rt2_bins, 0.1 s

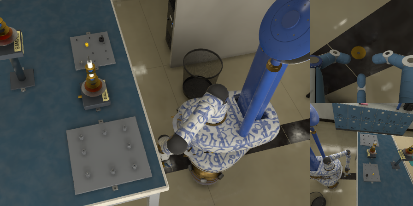R 328 35 42, 1 0 -100, 50 -87 1, 47, tips 0 -31 133, 27 16 133, -27 16 133. Base. Camera 658 949 2028, -16 -55 -82, -97 24 3

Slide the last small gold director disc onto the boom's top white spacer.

0 127 129 125 128 128 128 171 128 128 128 128 128 128 128 128 128 128 128 128
